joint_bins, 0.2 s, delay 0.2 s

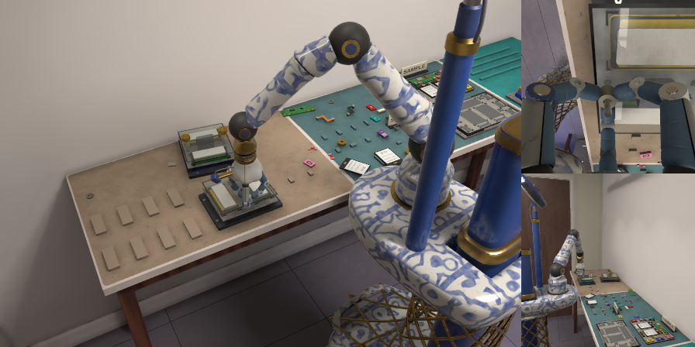R joints -38 36 18 101 -14 45 102, 351 374 60, 0 1 -100, 78 -62 -1, 16, tips 0 -17 132, 14 7 132, -13 7 132. Torso joints 550. Base. Camera -561 919 1046, 64 -42 -64, -57 -82 -4

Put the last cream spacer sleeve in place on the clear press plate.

134 124 136 127 125 135 125 53 128 124 128 133 132 128 123 131 128 127 128 128 128
